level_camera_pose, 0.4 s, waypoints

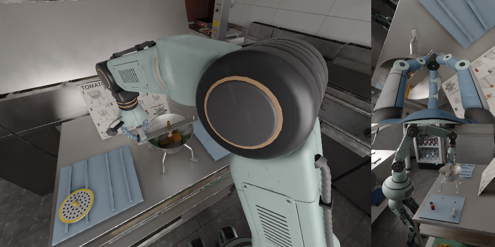R -175 421 347, 1 100 -1, -60 1 80, 20, tips 0 -17 146, 16 7 146, -17 11 146. Base. Camera 632, 0 71 70, 100 0 0
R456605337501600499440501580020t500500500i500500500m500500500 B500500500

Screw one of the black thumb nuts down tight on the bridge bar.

R457605338501600500527500596005t500514493i476496487m518486489
